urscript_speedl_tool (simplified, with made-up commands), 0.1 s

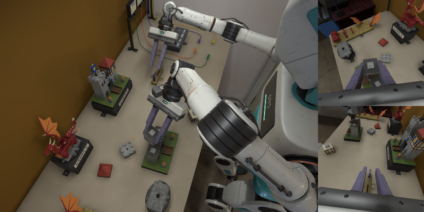R -19 765 714, -26 70 -67, -94 0 35, 29. L -26 708 327, -38 82 -43, -75 0 66, 43. Base. Camera 1715, 0 84 54, 100 0 0

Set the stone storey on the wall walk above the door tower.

right: speedl(in_tool([0.000, 0.000, 0.000, 0.00, 0.00, 0.00]), a=5)
right: rq_move(197)
left: speedl(in_tool([0.038, -0.030, 0.010, 0.40, -0.05, -0.57]), a=5)
left: rq_move(189)
set_base([0.000, 0.000, 0.00])
